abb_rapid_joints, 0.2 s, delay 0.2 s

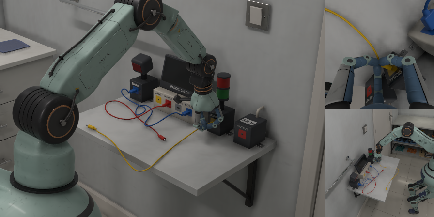R joints 13 44 83 5 32 -6, 591 -146 819, 20 -4 -98, 96 -19 20, 3, tips 0 -11 133, 9 1 133, -9 -1 132. Torso joints 250. Base. Camera -916 -806 1666, 79 44 -43, 49 -87 1
MoveAbsJ [13.4,44.3,82.9,4.8,32.2,-5.7], vmax, fine, tool0;
g_MoveTo 3.0;
Set_thumb [0.0,-10.6,133.1];
Set_index [9.1,1.1,132.7];
Set_middle [-8.7,-1.0,132.0];
Set_torso [249.8];
Set_base [0.0,0.0,0.0];

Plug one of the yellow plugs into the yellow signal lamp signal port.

MoveAbsJ [13.5,44.6,82.3,4.5,30.9,-5.2], vmax, fine, tool0;
g_MoveTo 0.0;
Set_thumb [0.0,-1.9,128.0];
Set_index [-2.0,-1.5,125.7];
Set_middle [2.3,-1.5,125.9];
Set_base [0.1,0.0,0.0];
